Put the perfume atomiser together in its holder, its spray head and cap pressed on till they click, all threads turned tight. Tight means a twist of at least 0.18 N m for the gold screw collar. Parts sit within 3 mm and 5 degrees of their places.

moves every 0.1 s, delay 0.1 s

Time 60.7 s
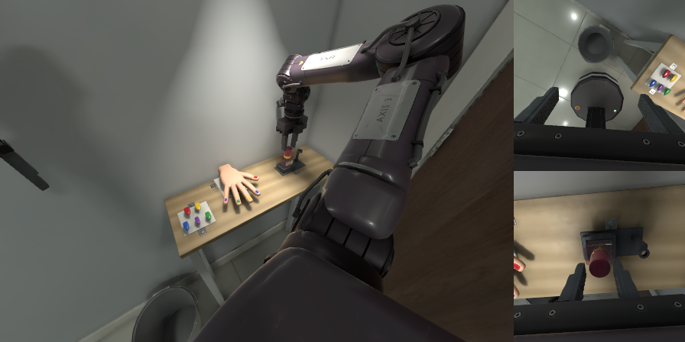C542 R535601398500600500585500553037e564512329 L404556290500600500555500584110e441495220 E443541

R500499498
R500499498500500500470
hold
hold
hold
hold
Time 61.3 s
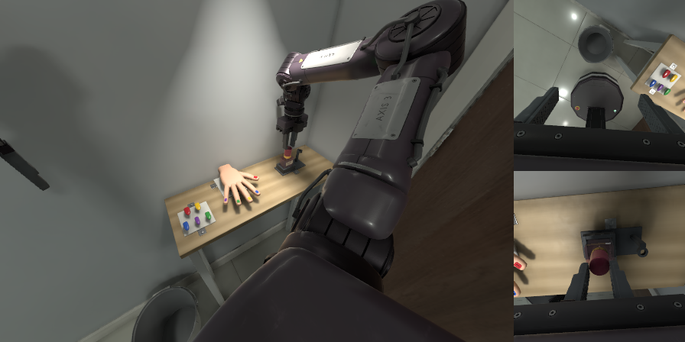C542 R535600398500600500585500553020e563511329 L404556290500600500555500584110e441495220 E443541

hold
hold
R501501498
R501503498
R500504499
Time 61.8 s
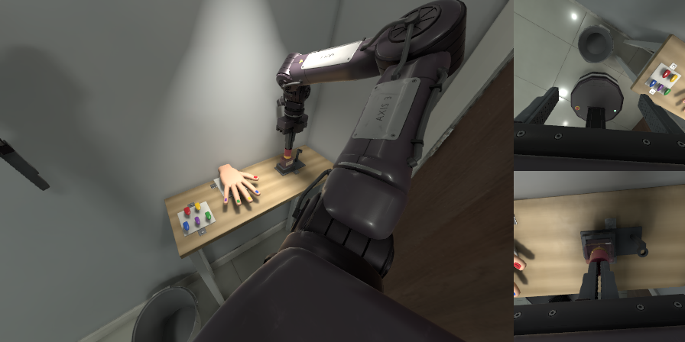C542 R535601398500600500585500553004e563511329 L404556290500600500555500584110e441495220 E443541

R500506499
R500509499
R500513499
R500514499
R500516499
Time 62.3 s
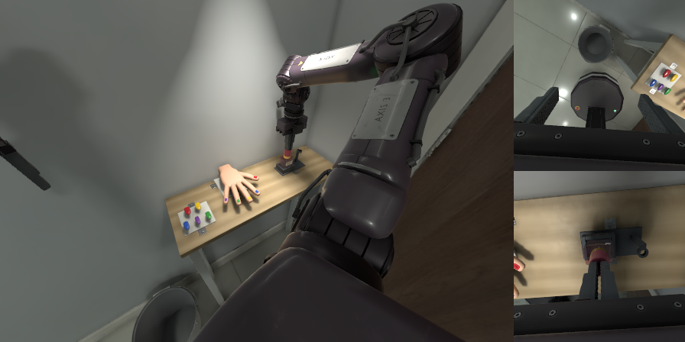C542 R535601400500600501585500553004e564512331 L404556290500600500555500584110e441496221 E443541

hold
hold
R500511499
R500505499
R500500499
R500495498
